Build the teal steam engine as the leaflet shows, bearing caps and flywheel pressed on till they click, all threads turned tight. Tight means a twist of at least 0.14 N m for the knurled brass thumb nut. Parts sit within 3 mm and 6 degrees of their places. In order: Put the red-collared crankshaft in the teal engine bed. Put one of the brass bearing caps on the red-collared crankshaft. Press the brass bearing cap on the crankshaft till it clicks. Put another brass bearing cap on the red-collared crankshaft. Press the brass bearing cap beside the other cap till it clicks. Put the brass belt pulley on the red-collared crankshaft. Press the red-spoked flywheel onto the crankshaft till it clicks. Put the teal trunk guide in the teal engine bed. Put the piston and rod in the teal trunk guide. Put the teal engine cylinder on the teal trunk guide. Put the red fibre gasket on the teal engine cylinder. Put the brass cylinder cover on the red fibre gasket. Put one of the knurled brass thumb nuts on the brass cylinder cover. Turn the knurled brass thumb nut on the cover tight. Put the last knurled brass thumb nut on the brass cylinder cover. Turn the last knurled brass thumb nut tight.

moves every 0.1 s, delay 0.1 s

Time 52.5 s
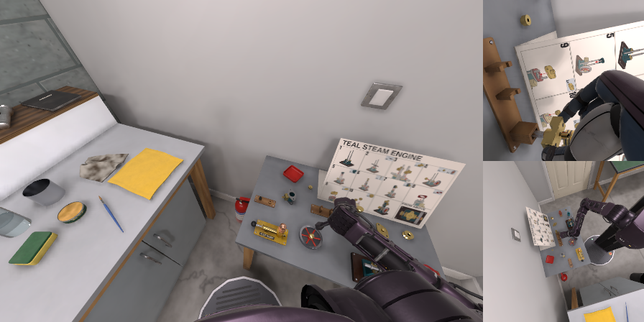C548 R598647310558581491519498598016t511519604i513557605m506538553r491536547l482535543e601597236

R512502445500506499500e493489446
R512502445500506499500e477500435
R513502445499506499500e466503432
R514505449499505499500e462502440
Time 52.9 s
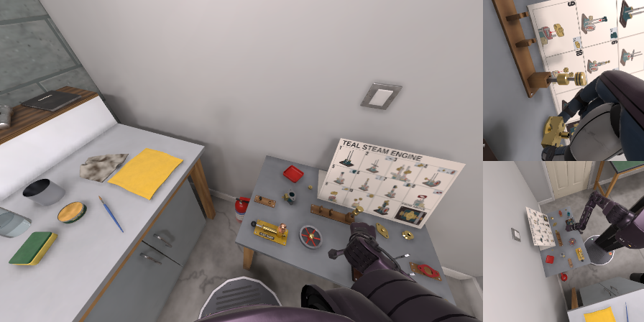C548 R603648287557581487526498596016t511519604i513557605m506538553r491536547l482535543e599592215

R515510458500504499500e463501453
R516516472e470505470
R514519487t504522493e483507488
R508513497t503519495i502482495e494505498
